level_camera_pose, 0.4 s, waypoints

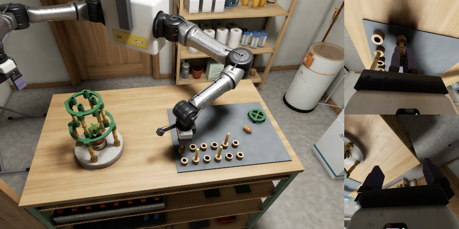R -638 601 727, 0 100 0, -92 0 40, 94. L 63 794 590, 0 100 0, -13 0 99, 12. Base. Camera 882, 2 73 68, 100 -2 0
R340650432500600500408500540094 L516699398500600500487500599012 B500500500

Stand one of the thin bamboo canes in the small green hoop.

L516693398500600500487500599000
